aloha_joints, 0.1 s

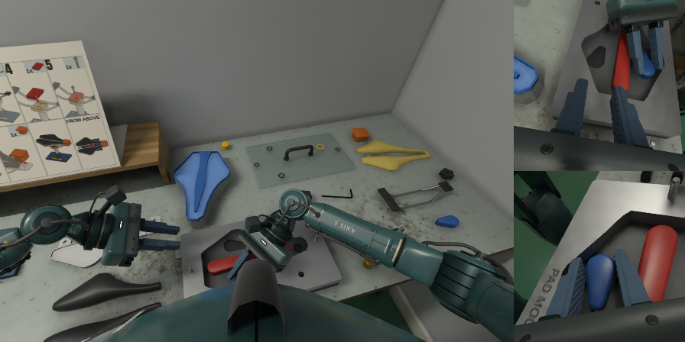R joints 37 20 -67 82 -83 77 -89, 299 39 864, -56 59 -57, 73 68 -1, 31. L joints 4 66 -31 117 -77 43 -62, 359 176 947, 20 -79 -58, -97 -25 0, 25. Torso joints 493. Base. Head 0 47. Camera 109 0 1420, 68 0 -73, 0 -100 0
[0.071, 1.150, -0.546, 2.049, -1.346, 0.742, -1.086, 0.23, 0.642, 0.353, -1.169, 1.438, -1.444, 1.342, -1.549, 0.28, 0.493, 0.000, 0.000, 0.000, -0.001, 0.819]

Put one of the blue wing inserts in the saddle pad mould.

[0.070, 1.150, -0.546, 2.049, -1.345, 0.742, -1.087, 0.23, 0.642, 0.353, -1.170, 1.439, -1.445, 1.342, -1.548, 0.42, 0.493, 0.000, 0.000, 0.000, -0.001, 0.819]
